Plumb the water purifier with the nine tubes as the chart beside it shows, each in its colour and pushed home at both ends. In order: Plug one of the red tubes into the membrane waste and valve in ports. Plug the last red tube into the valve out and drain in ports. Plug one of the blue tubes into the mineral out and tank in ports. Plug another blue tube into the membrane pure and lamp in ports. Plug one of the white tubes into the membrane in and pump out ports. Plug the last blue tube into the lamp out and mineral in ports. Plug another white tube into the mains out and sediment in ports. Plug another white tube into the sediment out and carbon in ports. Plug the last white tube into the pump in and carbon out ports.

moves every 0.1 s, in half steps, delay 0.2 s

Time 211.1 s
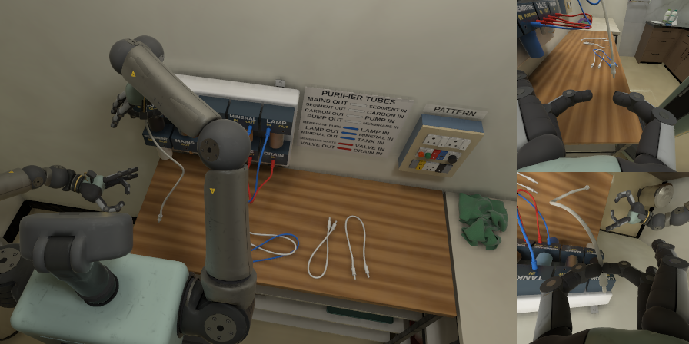C556 R427702428476597506404477481000t500490629i523577645m500506631r477577645e488646358 L396786413595527481480503402027t500523628i523397629m500478630r477397629e296721363

hold
hold
hold
L525502487495500503500
L553506472488500508500
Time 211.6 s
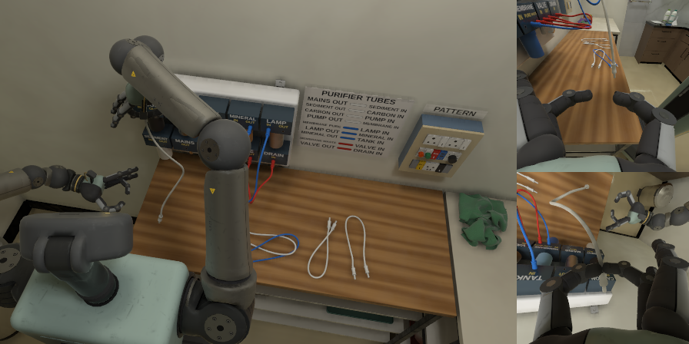C556 R427702428476597506404477481000t500490629i523577645m500506631r477577645e488646358 L396786413595527481480503402027t500523628i523397629m500478630r477397629e296721363

L577508463481502512500
L586508459479502514500e527508538
L573508462481502510500e528508541
L548504475489502506500
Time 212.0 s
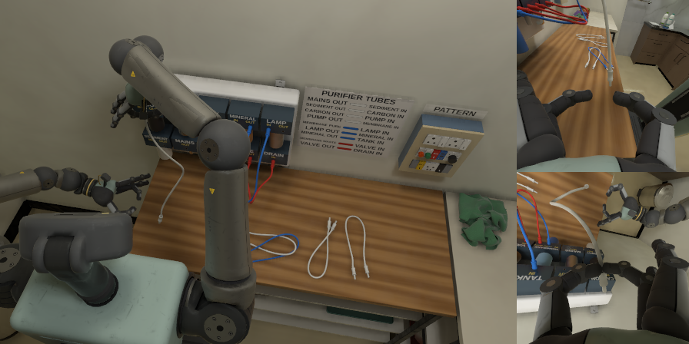C556 R427702427476597506404477481000t500490629i523577645m500506631r477577645e488646358 L408787407592531477479491403027t500523628i523397629m500478630r477397629e299722366

L526502485493500503500
L509500494
L503498496
hold
